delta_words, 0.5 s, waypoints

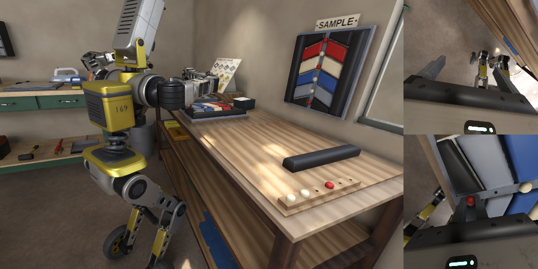R -74 309 1191, 0 100 0, 92 0 38, 20. L -353 206 1183, 0 100 0, 79 0 -62, 110. Base. Camera 364, 1 39 92, 100 -3 0

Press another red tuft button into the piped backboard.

R down 15 near 1 close 20 B500500500
